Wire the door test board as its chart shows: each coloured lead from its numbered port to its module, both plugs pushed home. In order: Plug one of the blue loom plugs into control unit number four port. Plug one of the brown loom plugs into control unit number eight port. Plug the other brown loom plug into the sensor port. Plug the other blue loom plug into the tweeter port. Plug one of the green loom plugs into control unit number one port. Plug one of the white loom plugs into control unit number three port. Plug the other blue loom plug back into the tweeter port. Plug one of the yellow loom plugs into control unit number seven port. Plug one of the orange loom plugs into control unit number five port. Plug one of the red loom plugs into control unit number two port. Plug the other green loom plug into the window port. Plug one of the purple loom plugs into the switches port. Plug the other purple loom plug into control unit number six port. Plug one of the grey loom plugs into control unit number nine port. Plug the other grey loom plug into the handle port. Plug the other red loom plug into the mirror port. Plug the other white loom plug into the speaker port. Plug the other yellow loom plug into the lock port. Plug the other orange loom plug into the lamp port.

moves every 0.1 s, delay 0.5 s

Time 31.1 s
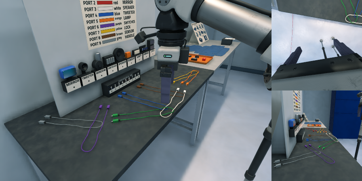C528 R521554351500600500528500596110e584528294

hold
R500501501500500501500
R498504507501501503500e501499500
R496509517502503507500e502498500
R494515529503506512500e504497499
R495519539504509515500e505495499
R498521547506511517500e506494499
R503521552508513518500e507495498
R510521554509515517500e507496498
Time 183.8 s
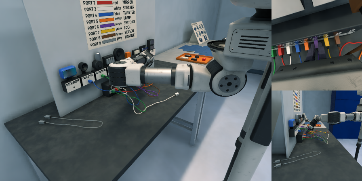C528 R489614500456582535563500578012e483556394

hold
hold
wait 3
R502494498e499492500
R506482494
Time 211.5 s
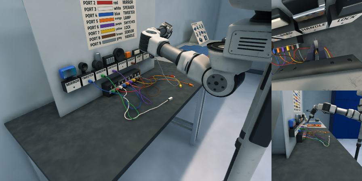C528 R528585543463588530563500578012e515536441

R492499508
R493500506500500500500
R493500505
R494500505
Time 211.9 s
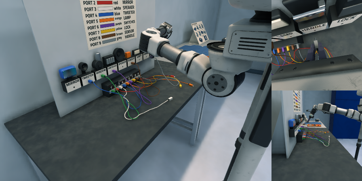C528 R527585544463588530563500578012e515536442

R492499506
R491500506
R491500506
R493500505
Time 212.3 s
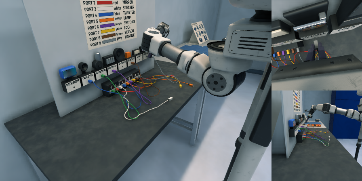C528 R523585548463588529562500578012e518537444

hold
hold
R497500502
R501500499
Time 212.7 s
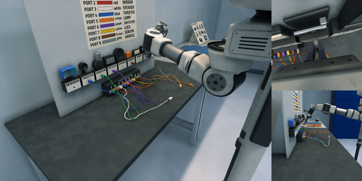C528 R522585549464589528562500578012e519538445

hold
R501500499
hold
hold
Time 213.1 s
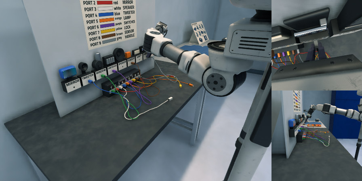C528 R521585549464589528562500578012e519538445

R501500499500500500515
hold
hold
hold
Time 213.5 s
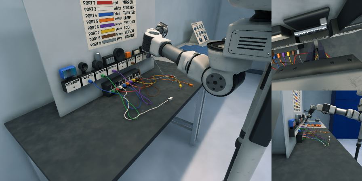C528 R521585549463588529562500578012e518538445

hold
hold
R502493498
R506482495
R513473487500505500500e494482492
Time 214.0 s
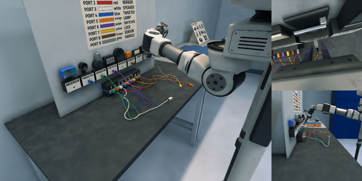C528 R522585549463588530562500578027e518538444

R520470478499513499500e484478481
R522478471499524499500
R519492470498535499500
R515503470498542499500e461508464
R514507469497545498500e465513466
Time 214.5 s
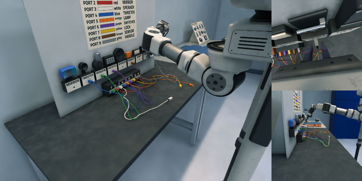C528 R523582548463588529562500578027e518536444

R515507468497546499500e470518469
R515507468498546499500e475521473
R515507468498545499500e480521477
R514507466497545500500e484522481
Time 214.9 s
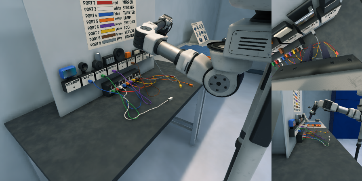C528 R532574536478589539587500549027e508531433

R514507465497546501500e488521485
R513507465498546501500e491521489
R511507469498540501500e495516494
R508505476499531501500
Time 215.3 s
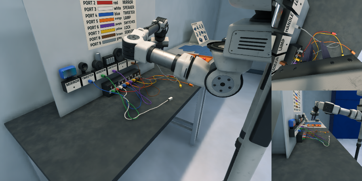C528 R538577523506591542599500486027e496537420

R505503484499520500500
R503501493499509500500
hold
hold
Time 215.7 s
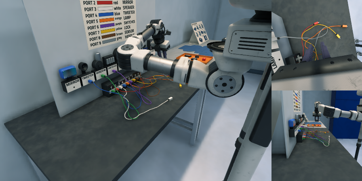C528 R544579511525592530576500436027e491545413

hold
B500499500
B500494500
B500486500
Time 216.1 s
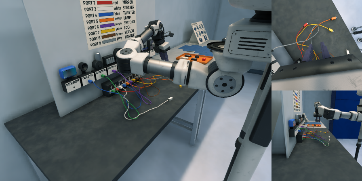C528 R546580504532593520553500415027e490549412

B500477500
B500471500
B499466499
B499462499
R500500500 B499459500
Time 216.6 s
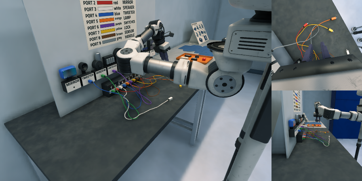C528 R546580504532593520553500415027e490549413

B500459500
B500460500
B500462499
B500465500
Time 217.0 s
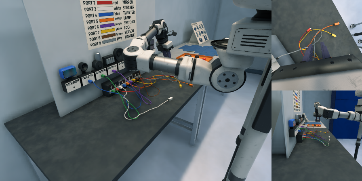C528 R554580513532593520553500415027e497549422

B500470500
B499477500
B499484499
B500492500
